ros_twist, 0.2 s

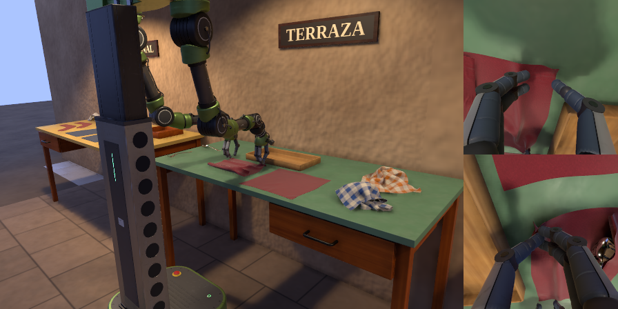R 582 -120 840, 0 0 -100, -100 3 0, 0, tips 0 -3 145, 12 5 147, -12 1 146. L 592 121 835, 0 0 -100, 100 3 0, 34, tips 0 26 146, 12 -25 147, -12 -25 147. Base. Camera -744 -1258 1355, 67 69 -26, 71 -70 -4

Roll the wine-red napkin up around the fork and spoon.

right_twist: {linear: {x: 0.000, y: 0.000, z: 0.000}, angular: {x: 0.00, y: 0.00, z: 0.00}}
right_gripper: {position: 0.000}
right_thumb: {thumb_x: 0.000, thumb_y: 0.000, thumb_z: 0.000}
right_index: {index_x: 0.000, index_y: 0.000, index_z: 0.000}
right_middle: {middle_x: 0.000, middle_y: 0.000, middle_z: 0.000}
left_twist: {linear: {x: 0.000, y: 0.000, z: -0.023}, angular: {x: 0.00, y: 0.00, z: 0.00}}
left_gripper: {position: 0.034}
left_thumb: {thumb_x: 0.000, thumb_y: 0.000, thumb_z: 0.000}
left_index: {index_x: 0.000, index_y: 0.000, index_z: 0.000}
left_middle: {middle_x: 0.000, middle_y: 0.000, middle_z: 0.000}
cmd_vel: {linear: {x: 0.000, y: 0.000}, angular: {z: 0.00}}
